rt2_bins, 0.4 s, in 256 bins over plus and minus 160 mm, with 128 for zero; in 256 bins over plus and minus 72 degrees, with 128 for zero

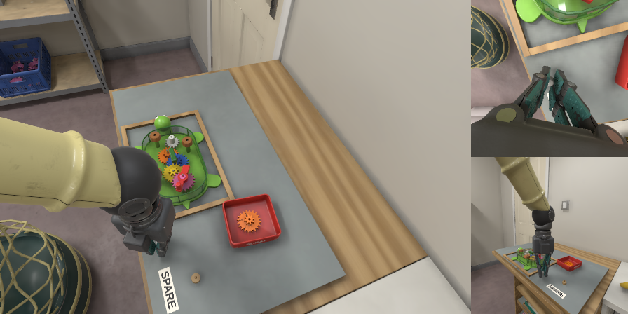R 649 -349 60, 1 0 -100, 79 -62 1, 10. Camera 668 -559 594, 32 49 -81, 88 -48 6

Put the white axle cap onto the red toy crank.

0 153 158 172 128 128 128 254
